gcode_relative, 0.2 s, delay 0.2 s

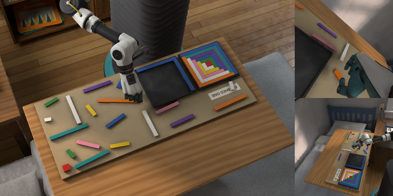R 423 -462 52, -1 0 -100, 97 -26 -1, 14, tips 17 27 107, 17 67 108, 6 44 74, -10 40 66, -21 40 59. Base. Camera 1111 -1049 1563, -37 35 -86, 64 77 4

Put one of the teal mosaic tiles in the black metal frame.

G91 G1 X-5.6 Y-53.8 Z0.0 A0.0 B0.0 C0.0 S13.6
